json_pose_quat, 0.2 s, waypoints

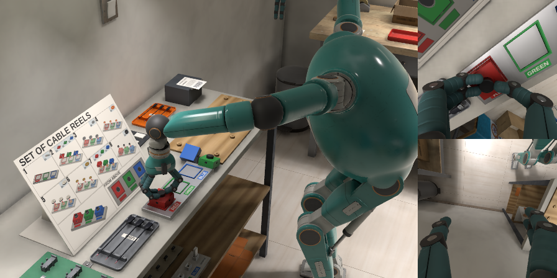R 334 -509 274, 0 0 -100, 0 100 0, 126, tips 0 -75 146, 12 74 147, -12 74 147. L 523 556 40, 1 0 -100, -79 -61 -1, 17, tips 0 18 129, 12 -15 130, -12 -17 130. Base. Camera 58 1808 1058, 21 -82 -53, -97 -25 0
{"right": {"position": [0.334, -0.509, 0.274], "rotation": [0.000, 0.000, -1.000, 0.000], "gripper": 0.126, "thumb": [0.000, -0.075, 0.146], "index": [0.012, 0.074, 0.147], "middle": [-0.012, 0.074, 0.147]}, "left": {"position": [0.523, 0.556, 0.040], "rotation": [0.002, -0.898, 0.440, -0.002], "gripper": 0.017, "thumb": [0.000, 0.018, 0.129], "index": [0.012, -0.015, 0.130], "middle": [-0.012, -0.017, 0.130]}, "base": [0.000, 0.000, 0.000]}

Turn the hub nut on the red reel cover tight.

{"right": {"position": [0.334, -0.508, 0.275]}, "left": {"position": [0.522, 0.555, 0.038], "rotation": [0.001, -0.808, 0.589, 0.000], "gripper": 0.019, "thumb": [0.000, 0.020, 0.129], "index": [0.012, -0.016, 0.130], "middle": [-0.012, -0.018, 0.130]}}
